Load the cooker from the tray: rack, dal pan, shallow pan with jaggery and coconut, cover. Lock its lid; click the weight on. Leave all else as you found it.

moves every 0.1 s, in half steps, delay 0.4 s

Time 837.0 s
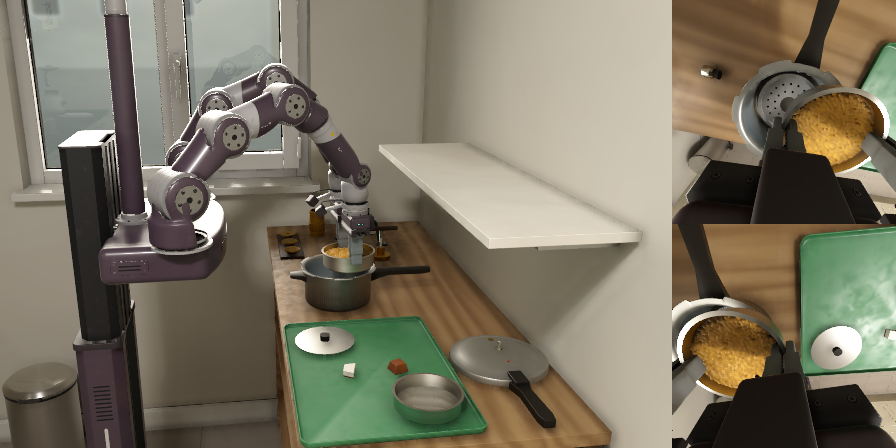C517 R511645645502600501526500403008e470539613 L503645678503600499524498403008e460531673

R491500507 L488502517
R496504499 L494506506
hold
hold
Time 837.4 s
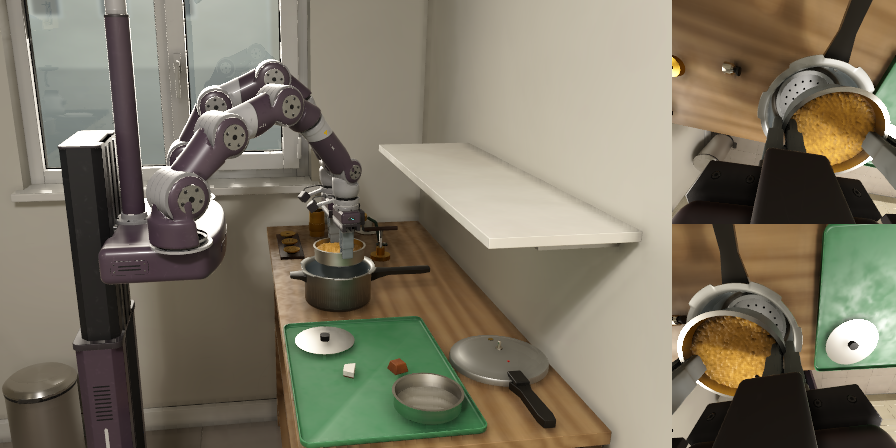C517 R506645653501600500527500404007e468540617 L498645686503600499524499403008e458530677

R500496494 L495498502502496501500
hold
hold
R499514491 L496516499
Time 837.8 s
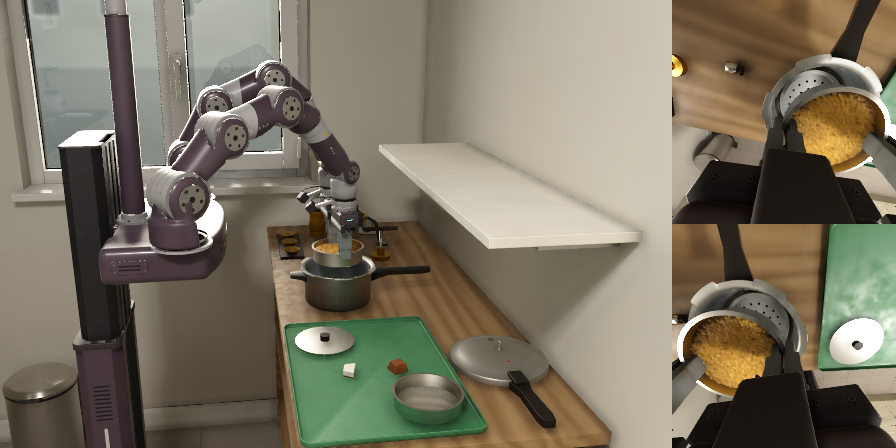C517 R506646654501600501527500404007e467541618 L498646687502600500524499403008e458530678

R499534491 L499536497
R500552494 L499552497
R499558496 L501560498
R499562497 L499564497502496501500
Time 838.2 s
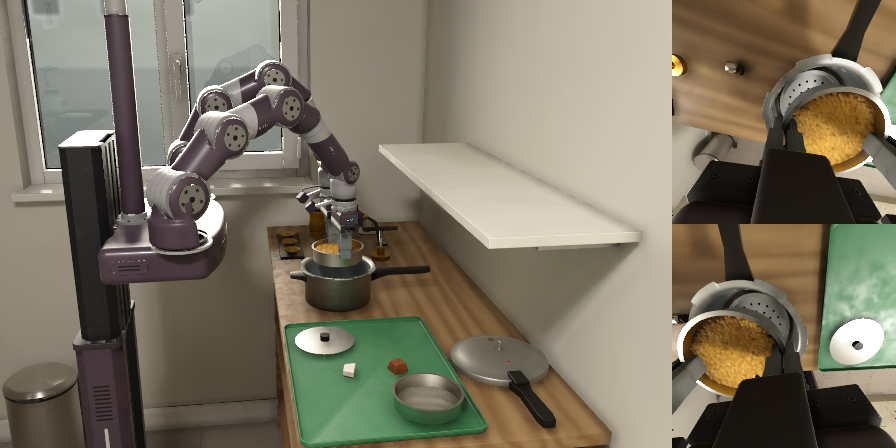C517 R506647654501600501527500404007e467542618 L497647687503600499524499403008e459531678

R499560497 L496562499
R499552497 L496552499
R497540497501502498500 L496542499
R499528497 L498530499
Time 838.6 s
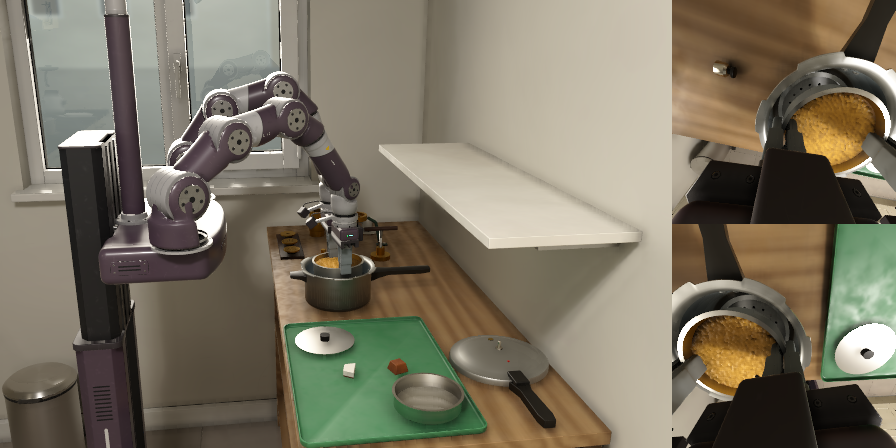C517 R506660654501600500527500404007e470551621 L498660686502600500525499403008e465540679

R499518497 L498520499
R499514497 L498516499
R499512497 L498514499
L496508499
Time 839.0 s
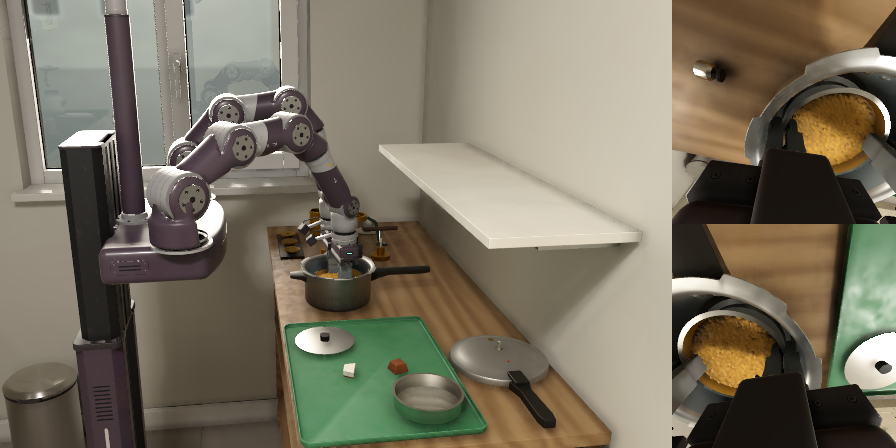C517 R506670654501600500527500404007e472558623 L498670686502600500525499403008e469548680

hold
hold
R496496501 L496500499
R494496504498502499510 L496496499500498500510
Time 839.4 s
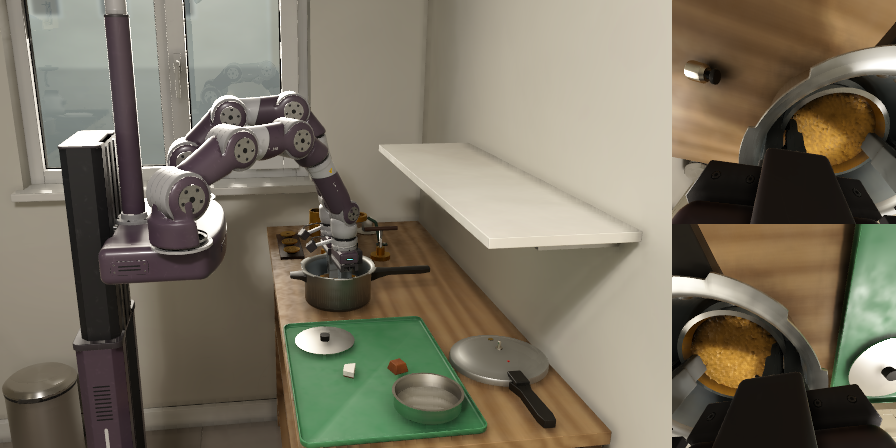C517 R506672654501600501527501404007e473560623 L498673686502600500525500403008e470551680

R494494504500502500506 L496496499500498500505
hold
L499496497502498501500
R499496497 L499494497
R499486497 L499484497
